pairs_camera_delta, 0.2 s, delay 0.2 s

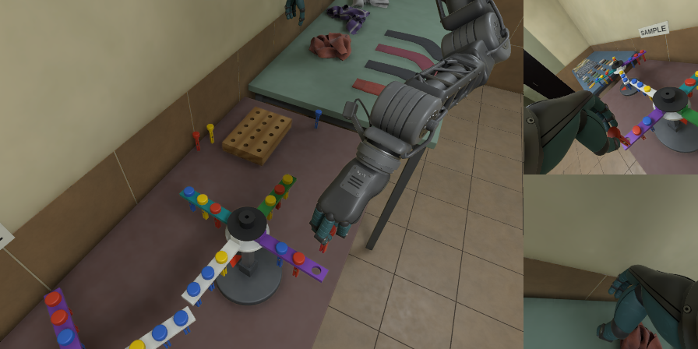R 134 -631 1324, -2 68 74, -54 -63 57, 60, tips 15 9 124, 21 84 125, 4 84 125, -12 85 122. L 118 91 565, -1 67 74, 69 -53 49, 18, tips 15 -30 125, 24 -62 126, 7 -63 125, -10 -42 56. Base. Camera 797, 2 -67 -74

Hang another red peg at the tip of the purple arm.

R: position x=+0 y=+0 z=+0 thumb thumb_x=+1 thumb_y=+0 thumb_z=+0 index index_x=+0 index_y=+0 index_z=+0 middle middle_x=+0 middle_y=+0 middle_z=+0 ring ring_x=+0 ring_y=+0 ring_z=+0 | L: position x=-8 y=+31 z=+0 rotation rx=-0.3 ry=-5.1 rz=-5.4 grip=-15 thumb thumb_x=+1 thumb_y=-8 thumb_z=-2 index index_x=-1 index_y=+6 index_z=-1 middle middle_x=+0 middle_y=+3 middle_z=-1 ring ring_x=+0 ring_y=+0 ring_z=+0 | base forward=+0 left=+0 turn_left=+0.0
